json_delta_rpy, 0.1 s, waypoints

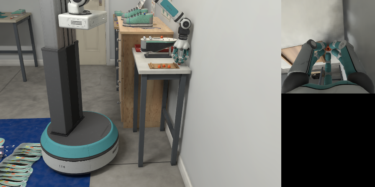R 721 133 849, -4 -4 -100, 67 -74 0, 22, tips 0 -19 146, 18 -6 146, 11 15 146, -11 15 146, -18 -6 146. Camera 830 -1531 1379, -20 88 -43, 97 23 3

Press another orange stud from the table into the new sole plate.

{"arm": {"position": {"x": -0.3, "y": -0.1, "z": -5.8}, "rotation": {"roll": 0.6, "pitch": -0.3, "yaw": -0.3}, "grip": 0.15, "thumb": {"thumb_x": 0.0, "thumb_y": -0.5, "thumb_z": 0.4}, "index": {"index_x": 1.1, "index_y": -0.4, "index_z": 0.6}, "middle": {"middle_x": 0.8, "middle_y": 0.9, "middle_z": 0.6}, "ring": {"ring_x": -0.7, "ring_y": 1.3, "ring_z": 0.7}, "little": {"little_x": -1.5, "little_y": -0.6, "little_z": 0.7}}}
